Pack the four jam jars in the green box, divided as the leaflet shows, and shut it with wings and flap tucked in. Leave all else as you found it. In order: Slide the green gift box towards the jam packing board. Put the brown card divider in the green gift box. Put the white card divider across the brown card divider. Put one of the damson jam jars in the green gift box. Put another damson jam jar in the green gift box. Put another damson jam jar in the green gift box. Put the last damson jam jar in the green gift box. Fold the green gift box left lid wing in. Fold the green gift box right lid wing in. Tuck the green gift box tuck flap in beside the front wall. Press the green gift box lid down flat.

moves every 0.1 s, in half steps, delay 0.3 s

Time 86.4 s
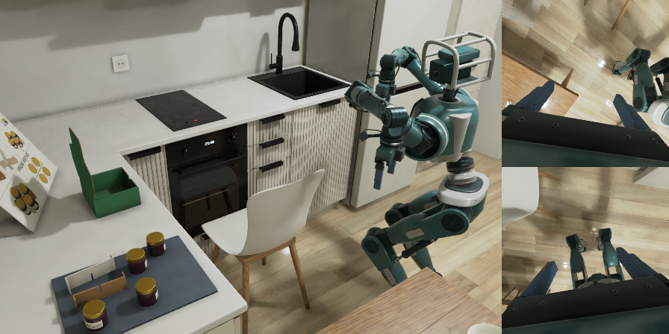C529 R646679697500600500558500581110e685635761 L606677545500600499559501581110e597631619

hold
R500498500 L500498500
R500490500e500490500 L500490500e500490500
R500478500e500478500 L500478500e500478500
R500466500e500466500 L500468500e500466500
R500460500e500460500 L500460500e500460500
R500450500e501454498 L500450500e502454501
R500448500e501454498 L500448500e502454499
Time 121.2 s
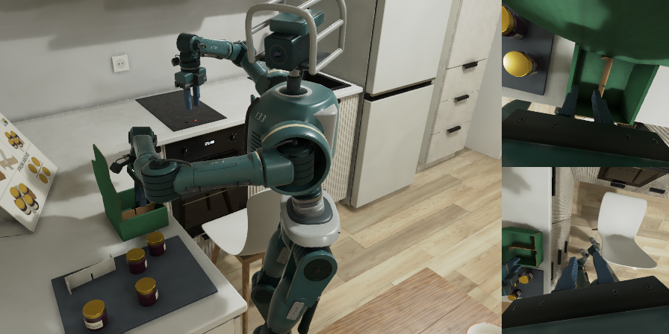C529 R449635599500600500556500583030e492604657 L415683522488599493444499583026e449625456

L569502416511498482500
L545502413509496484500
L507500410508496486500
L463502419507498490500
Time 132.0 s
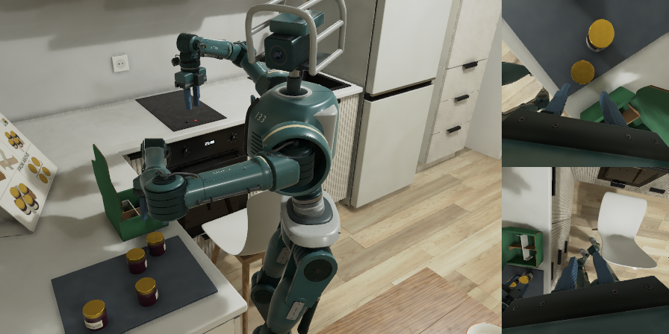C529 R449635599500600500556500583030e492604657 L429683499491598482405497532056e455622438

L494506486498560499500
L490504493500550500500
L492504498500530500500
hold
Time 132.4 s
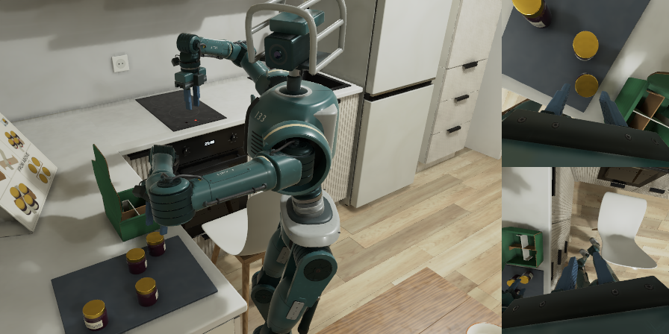C529 R449635599500600500556500583030e492604657 L430685493483597483430500572056e459620431

hold
hold
hold
hold
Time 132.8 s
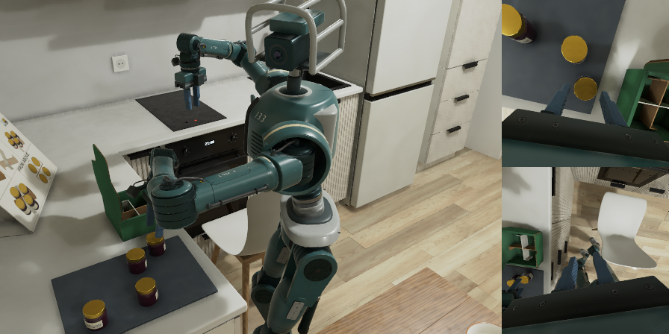C529 R449635599500600500556500583030e492604657 L429685492480597486444500583056e460620428

hold
L499514502500500500508
L499528504
L499534504
L498530501
L500518500
L500508500
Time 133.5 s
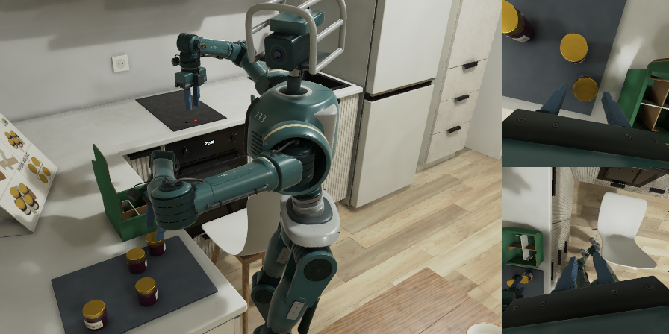C529 R449635599500600500556500583030e492604657 L429688493480597486444500583064e460621429

hold
hold
L500500500502500501460
L500500500502500501460
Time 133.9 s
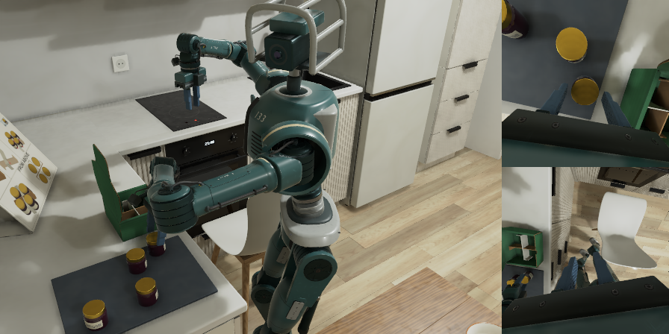C529 R449635599500600500556500583030e492604657 L429692493480597486444500583064e460623430

L501500498500500500460
L500500500500500500460
L500500500500500500460
L500500500500500500490
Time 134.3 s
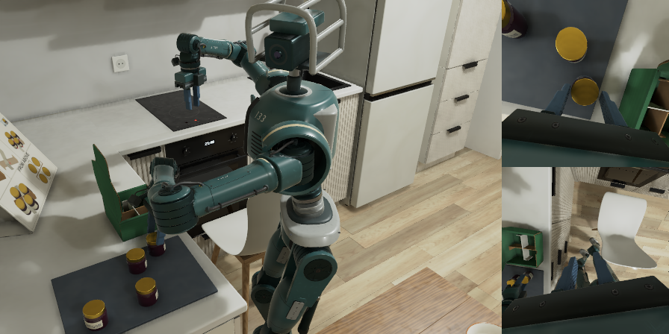C529 R449635599500600500556500583030e492604657 L429692493480597487444499583051e460624429

L500494500500500500490
L500472500500500500490
L498444501
L491418510
L483408522
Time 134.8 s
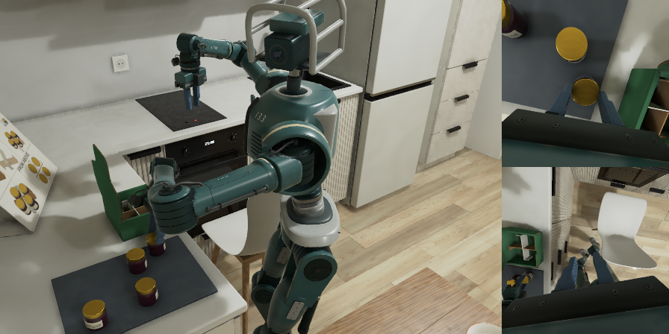C529 R449635599500600500556500583030e492604657 L429692493480597487444500583048e460623429

L463432550
L445466572e459480578
L434490585e457490592
L431496589499500502500
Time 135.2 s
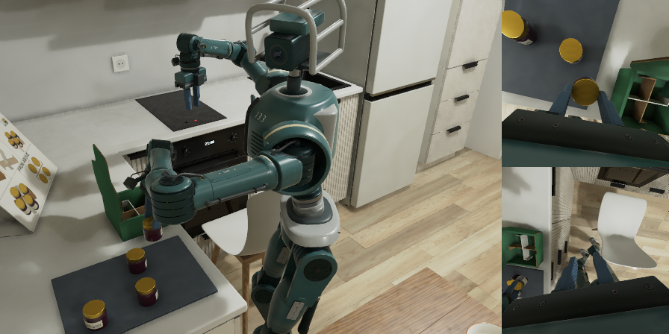C529 R449635599500600500556500583030e492604657 L427677495480597487444499583048e459616430

L432502587
R500498500 L432500587
L432502587
L434502585
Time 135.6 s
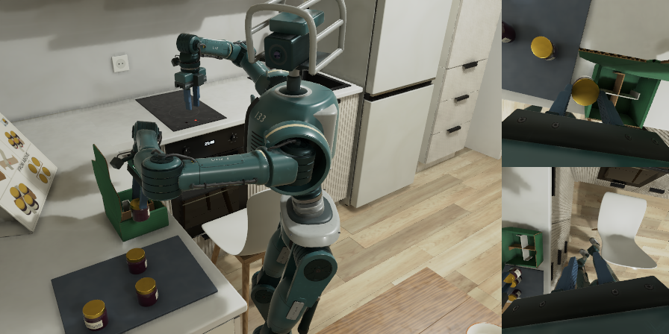C529 R449635599500600500556500583030e492604657 L415673511481597486444501583048e451614448

L444502574
L457500556
L475500530
hold
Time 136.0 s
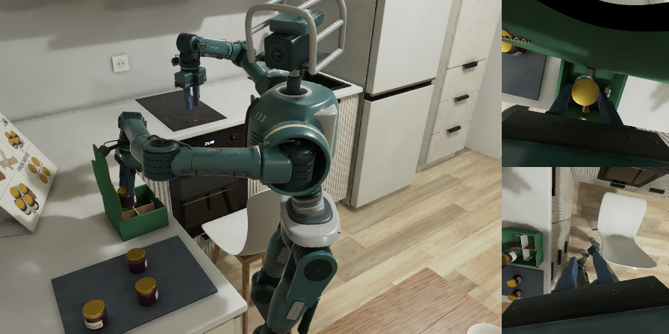C529 R449635599500600500556500583030e492604657 L401673529481597486444501583048e447616470

hold
hold
hold
hold
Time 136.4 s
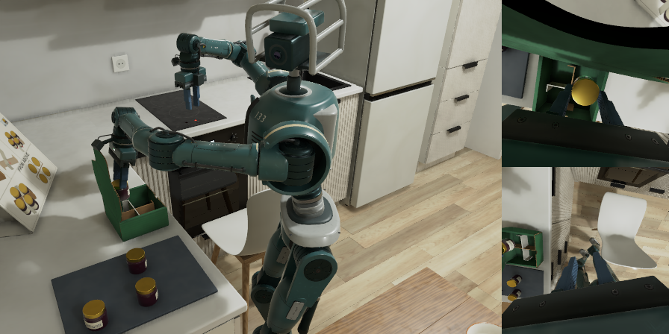C529 R449635599500600500556500583030e492604657 L395673537480597487444500583048e448617482

hold
L495522495
L490544493
L490560493
L496562499
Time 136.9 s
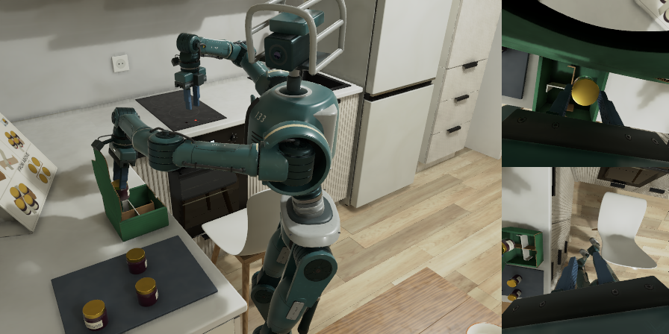C529 R449635599500600500556500583030e492604657 L395673537480597487444500583048e447617481

L502560501499500502500
L502552501
L500538500
L500526500
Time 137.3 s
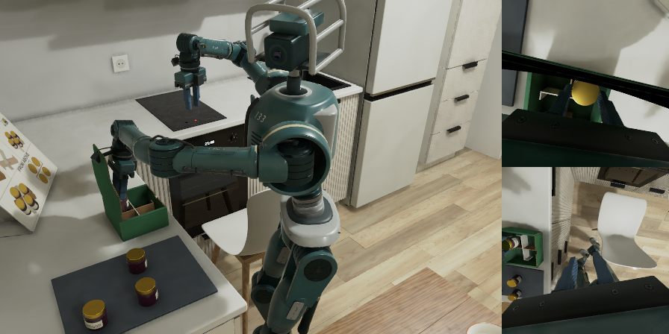C529 R449635599500600500556500583030e492604657 L393685535480597487444500583048e447623482

L500512500
hold
hold
L500504500501500498510
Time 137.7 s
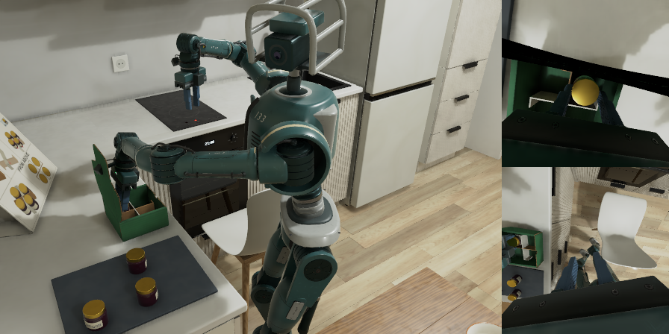C529 R449635599500600500556500583030e492604657 L393693536479597486444500583048e448627483

L502504501501500498508
hold
hold
L501496498
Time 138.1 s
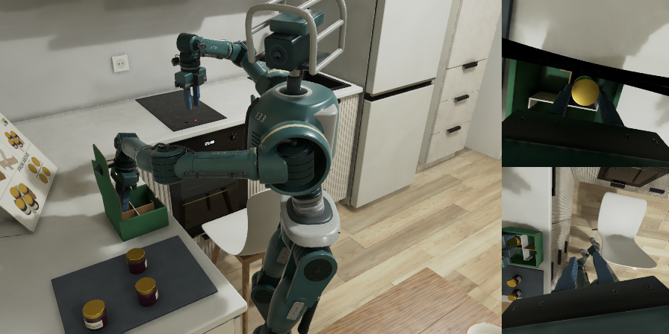C529 R449635599500600500556500583030e492604657 L393694535479597486444500583052e448628483

L502474501
L507452498
L526448474
L547460445
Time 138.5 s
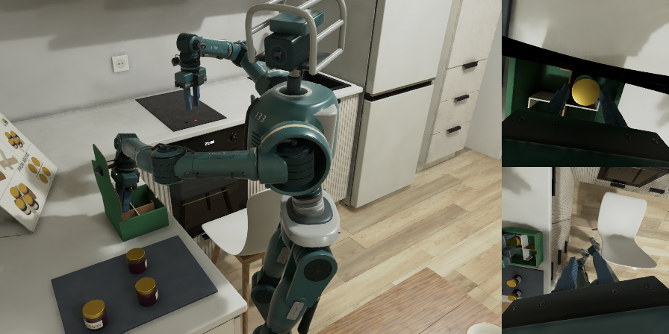C529 R449635599500600500556500583030e492604657 L393694536480597487444500583056e448628483

L559478423
L563492416
L566500415
L564500414
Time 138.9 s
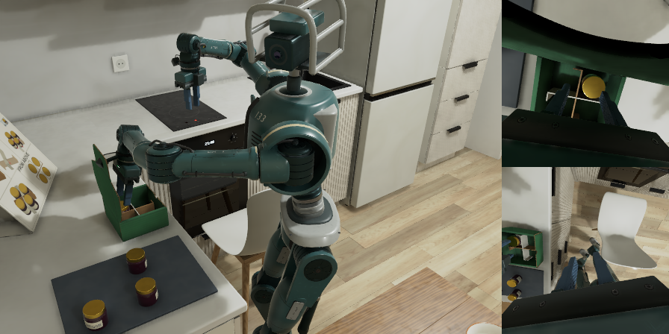C529 R449635599500600500556500583030e492604657 L399684530479597487444500583056e447622473

L564500412
L560502411
L551502406
L536504400
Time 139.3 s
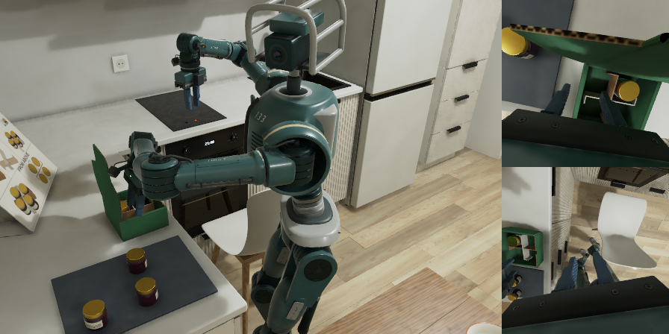C529 R449635599500600500556500583030e492604657 L412683513479597487444499583056e450619451

L515504396
L495506399
L480504415
L478504440
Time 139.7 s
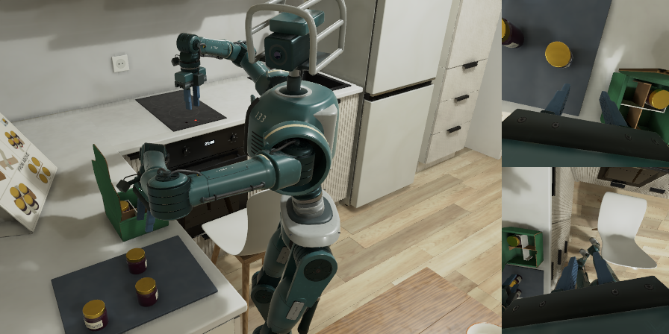C529 R449635599500600500556500583030e492604657 L422684494479597487444499583056e459618431

L484502468
hold
hold
L500500500
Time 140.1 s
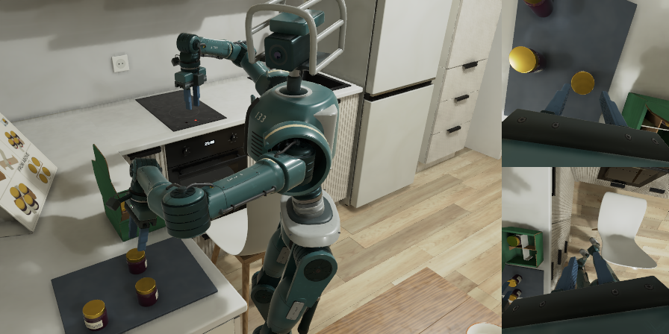C529 R449635599500600500556500583030e492604657 L420684476480597487444499583056e468618419

hold
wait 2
L500516500500500500508
L500532500
L502540501
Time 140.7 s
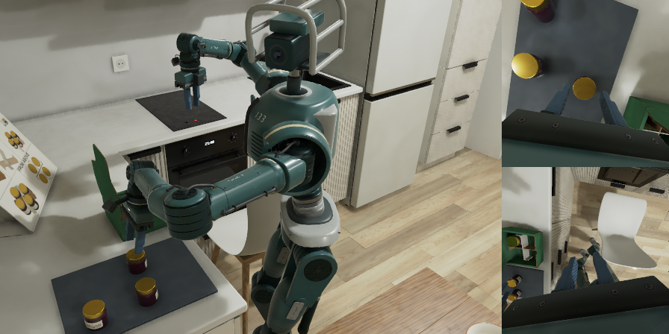C529 R449635599500600500556500583030e492604657 L419685475480597487444500583056e468618419

L502534501
L500520500
hold
hold
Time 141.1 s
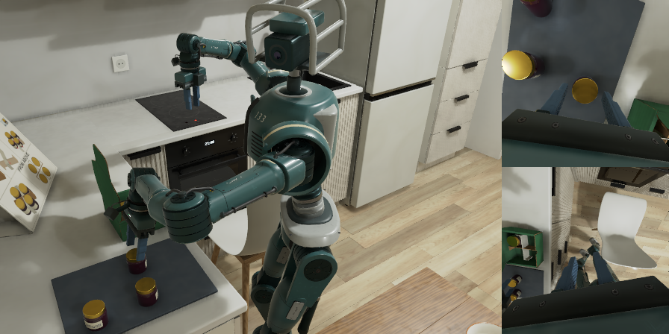C529 R449635599500600500556500583030e492604657 L419691475480597486444500583064e468621419

hold
L500500500500502500460
L500500500500502500460
L500500500500500500460
L500500500500500500460
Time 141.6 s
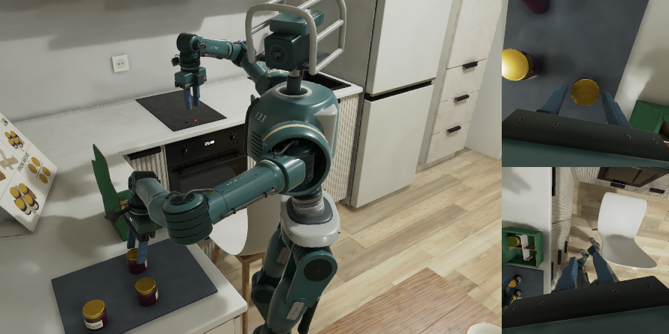C529 R449635599500600500556500583030e492604657 L419692475480597487444500583064e468622419

L500500500500500500490
L500500500500500500490
L500484500500500500490
L500458500
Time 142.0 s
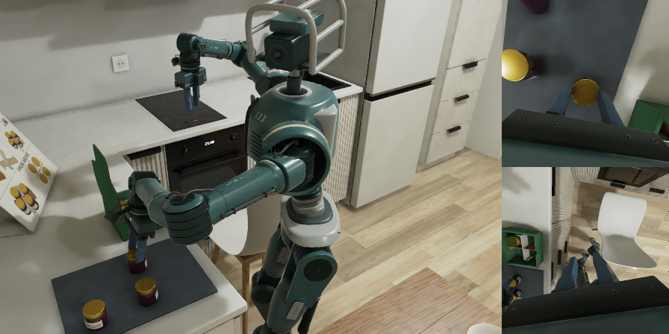C529 R449635599500600500556500583030e492604657 L419692475480597487445500583048e468622419

L502426507e502462499
L510408517
L524418542
L538452571
L530482594
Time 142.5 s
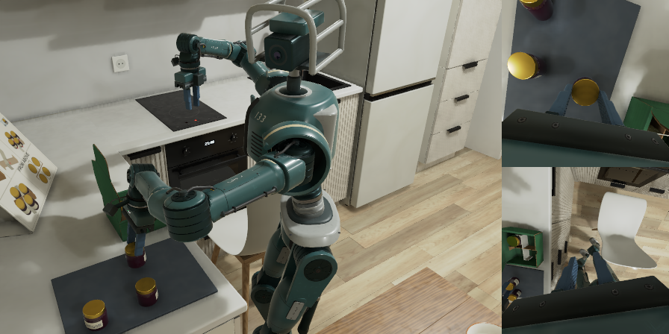C529 R449635599500600500556500583030e492604657 L419685475480597487445500583048e468618419

L502496602
L471500602
L446502595
L433500589
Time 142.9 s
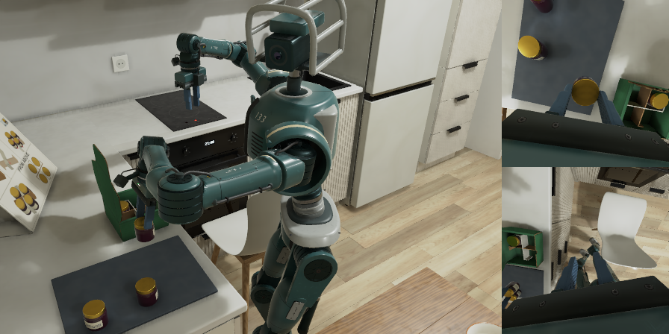C529 R449635599500600500556500583030e492604657 L425673488479597486445500583048e463613426

L429500588
L435500582
L446500568
L463500544
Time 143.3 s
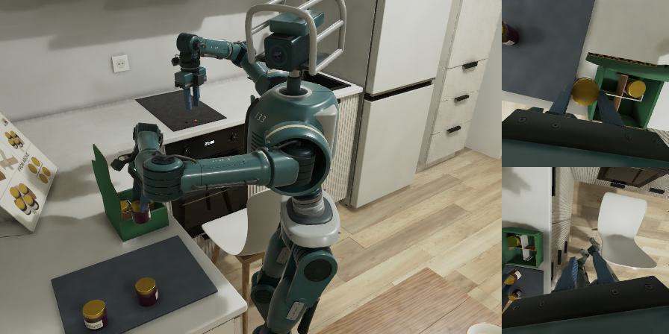C529 R449635599500600500556500583030e492604657 L416673509480597486445501583048e452614446

L482500518
hold
hold
hold
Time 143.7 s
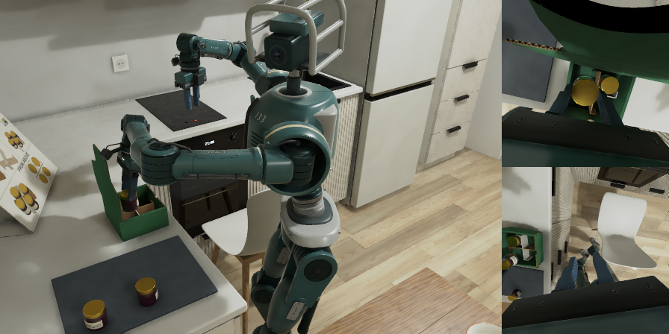C529 R449635599500600500556500583030e492604657 L405673523480597486445501583048e448615462

hold
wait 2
L491520495500498500500
L486542492
L490560493
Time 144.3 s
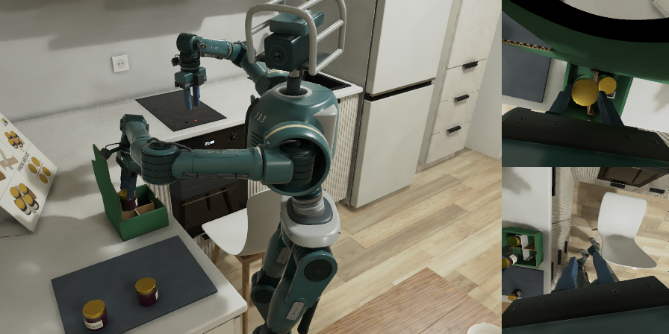C529 R449635599500600500556500583030e492604657 L404673523480597487445500583048e448615463

L497562497
L500560500
L500550500
L500538500
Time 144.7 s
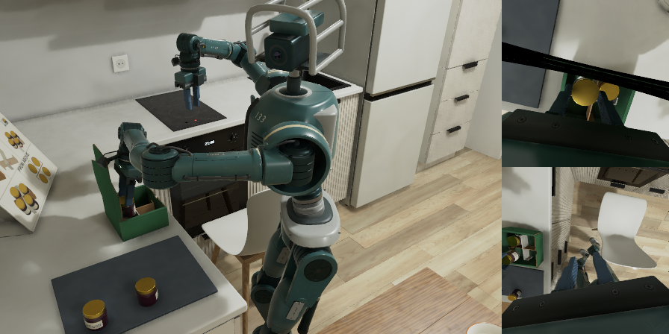C529 R449635599500600500556500583030e492604657 L402681522480597486444500583048e447619463

L502526501
L502512501
hold
L500502500
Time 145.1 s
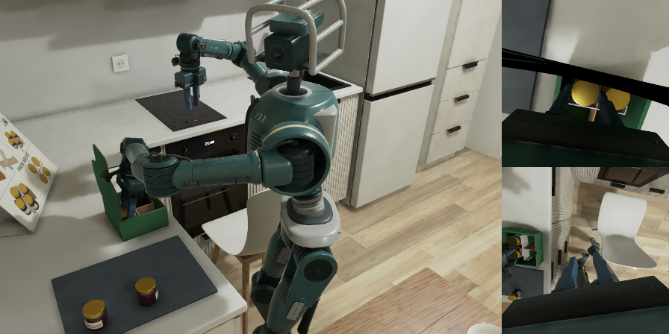C529 R449635599500600500556500583030e492604657 L402692522480597487444500583048e447625464

hold
L500502500500500500510
L500502500500500500508
hold
hold
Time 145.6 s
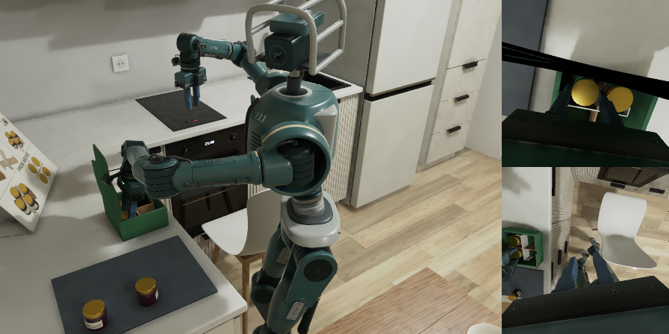C529 R449635599500600500556500583030e492604657 L402693522480597486444500583048e447625464

L500496500
L502474501
L509450496
L529448471
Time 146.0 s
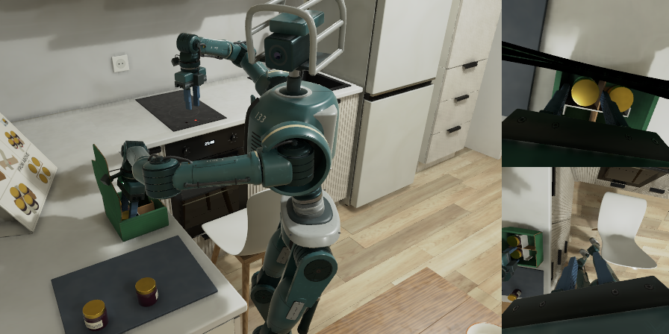C529 R449635599500600500556500583030e492604657 L402694522480597486444500583057e447626464

L551462444
L563480424e522472408
L567492417
L564498414
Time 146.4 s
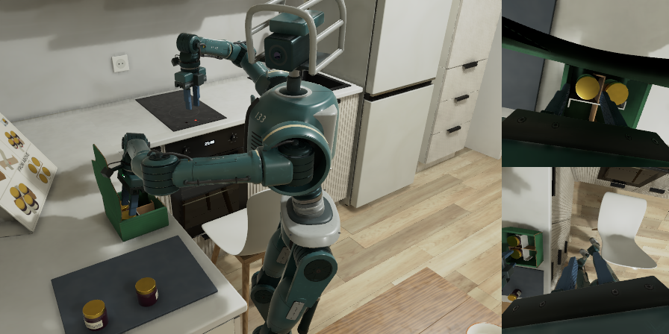C529 R449635600500600500556500583030e492604657 L405686520480597487444500583056e448621460

L563500410
L556500404
L547502401
L536504396
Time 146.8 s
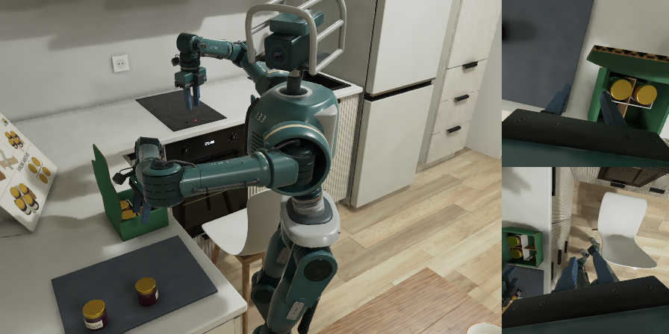C529 R449635599500600500556500583030e492604657 L418683504479597487444499583056e454617441

L525504395
L516502392
L511502393
L509504393
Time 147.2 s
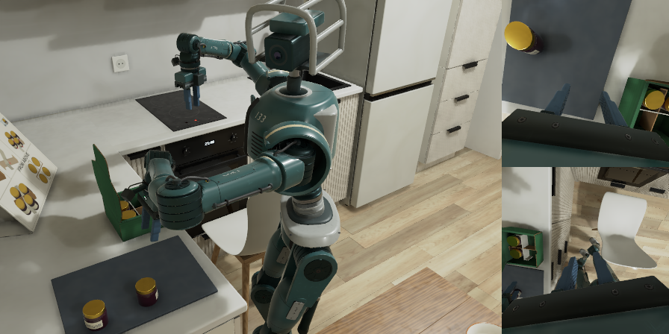C529 R449635599500600500556500583030e492604657 L428684483479597487444499583056e466617421

L507504394
L505502410
L504502433
L503500461
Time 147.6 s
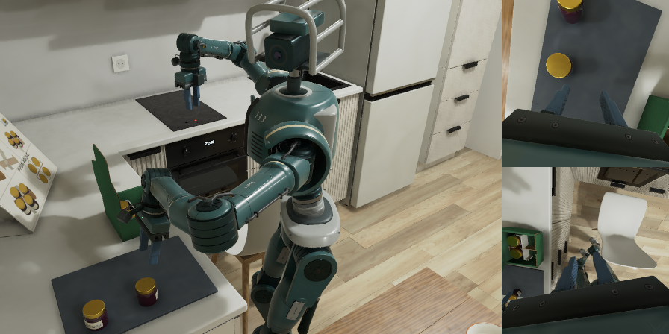C529 R449635599500600500556500583030e492604657 L431684461480597487444500583056e483618406

hold
hold
hold
hold
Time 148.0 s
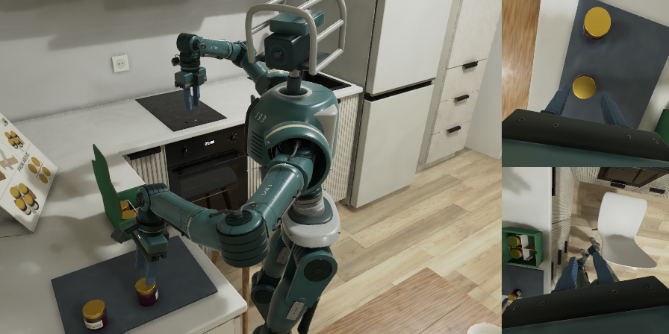C529 R449635599500600500556500583030e492604657 L432685446480597487444500583056e495619400

hold
hold
L500518500500500500508e498496501
L499534502
L499538502
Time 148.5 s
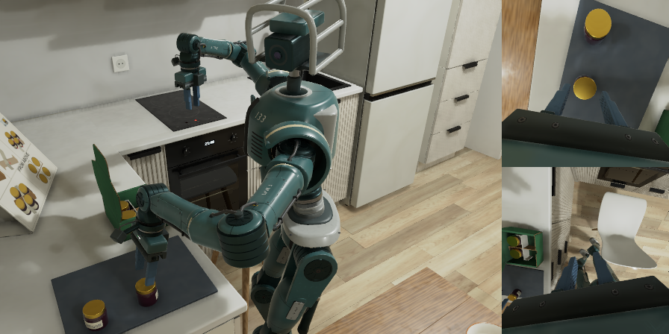C529 R449635599500600500556500583030e492604657 L432684446480597486444500583056e495619400

L502534501
L500520500
L500508500
hold
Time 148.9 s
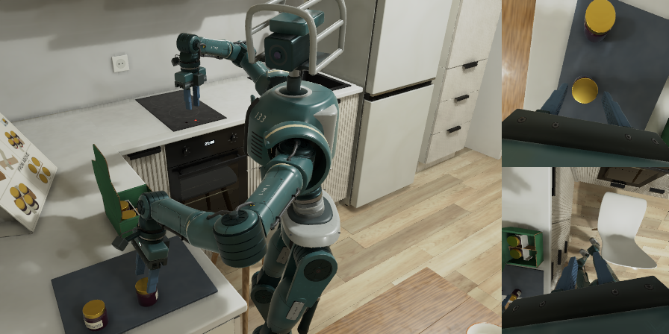C529 R449635599500600500556500583030e492604657 L432691446480597486444500583064e494619401

hold
L500500500500500500460
L500500500500500500460
L500500500500500500460
L500500500500500500460
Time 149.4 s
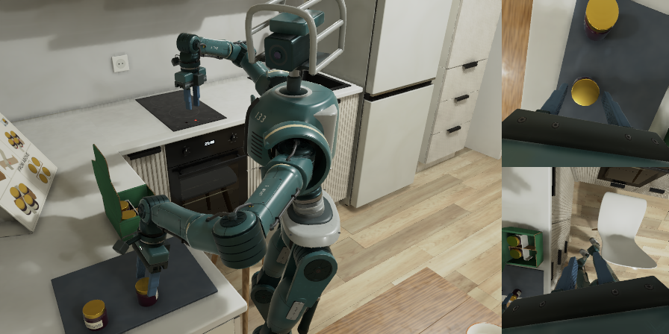C529 R449635599500600500556500583030e492604657 L432693446480597486444500583063e494620401

L500500500500500500490
L500500500500500500490
L500484500500500500490
L500456500
L500426508
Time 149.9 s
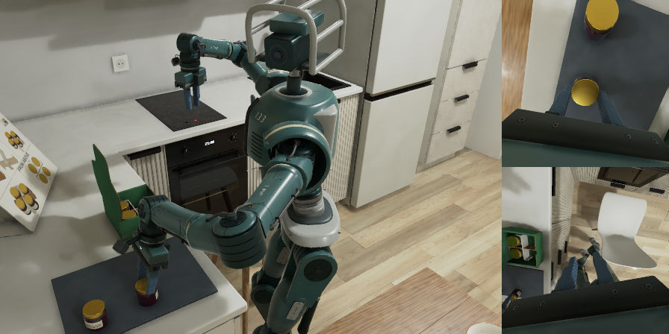C529 R449635599500600500556500583030e492604657 L432693446480597486444500583048e494620401

L500408521
L503418547
L506450581
L508482604e424480543
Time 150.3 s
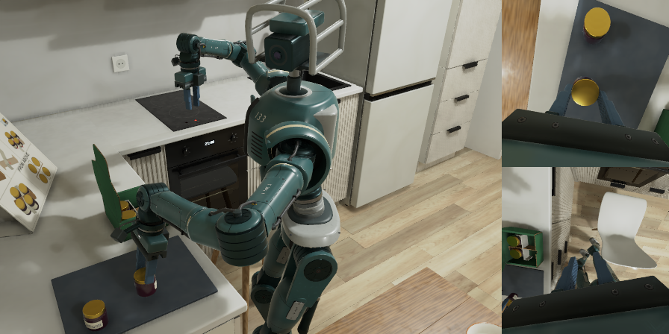C529 R449635599500600500556500583030e492604657 L432682447480597487444500583048e495618401

L508496612e416476553
L508498612
L510500613
L503500613
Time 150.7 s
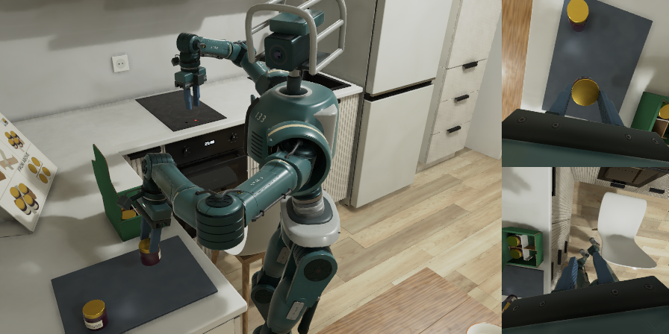C529 R449635599500600500556500583030e492604657 L433673464480597486444500583048e485614406

L493500614
L481498613
L470500608
L458500605
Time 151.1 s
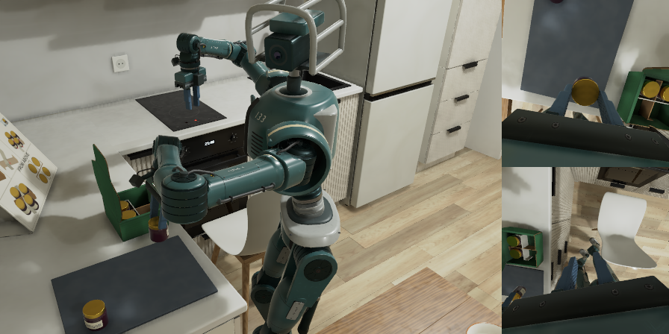C529 R449635599500600500556500583030e492604657 L434673488480597486444500583048e467611421

L449500600e460500599
L441500598e468502599
L439500597e476504601
L439500597e483506603
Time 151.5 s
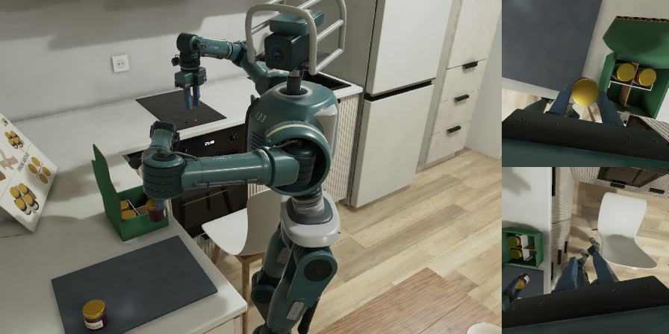C529 R449635599500600500556500583030e492604657 L427673511480597486444500583048e453611442

L439500597
L444500588
L453498572
L468498547
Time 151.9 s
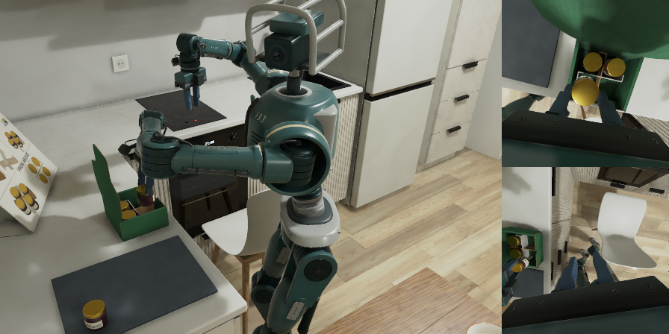C529 R449635599500600500556500583030e492604657 L415673531480597486444501583048e448612464

L484498520
hold
hold
hold
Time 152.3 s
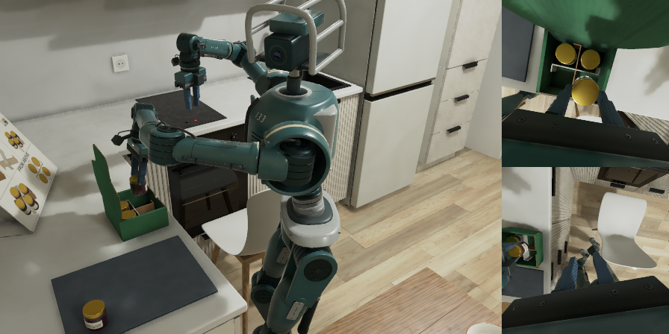C529 R449635599500600500556500583030e492604657 L407673545480597486444500583048e448614483

hold
hold
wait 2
L501522498
L501546498
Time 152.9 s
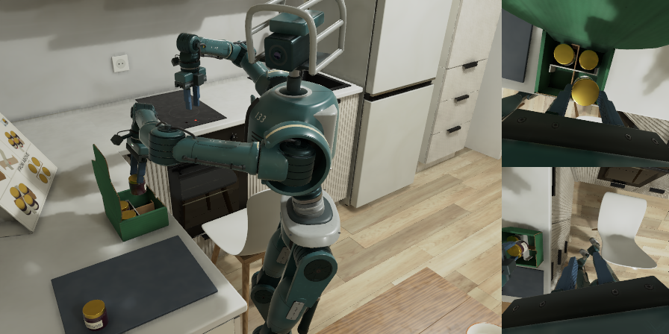C529 R449635599500600500556500583030e492604657 L407673545480597486444500583048e448614483

L501564498
L500564500
L502560501
L502550501
